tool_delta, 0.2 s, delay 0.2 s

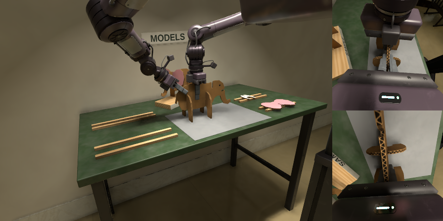R 131 257 856, 0 100 0, 29 0 -96, 6. L 71 220 838, 74 64 22, 29 0 -96, 6. Base. Camera 363, -2 35 94, 100 7 0

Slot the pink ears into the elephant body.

R500500500500500500520 L500500500500500500494 B500500500
